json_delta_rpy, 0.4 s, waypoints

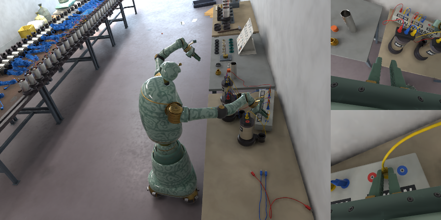R 773 -214 85, 58 -39 -71, -56 -83 0, 12. L 453 347 388, 60 -22 -77, -34 -94 1, 20. Base. Camera -81 -1573 1428, 7 79 -61, 96 -21 -17

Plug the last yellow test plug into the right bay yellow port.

{"right": {"position": {"x": 1.5, "y": -1.9, "z": -14.5}, "rotation": {"roll": 0.5, "pitch": 1.1, "yaw": 0.0}, "grip": 0.00}, "left": {"position": {"x": 2.1, "y": -0.7, "z": -0.7}, "rotation": {"roll": 0.0, "pitch": 0.1, "yaw": 0.0}}}
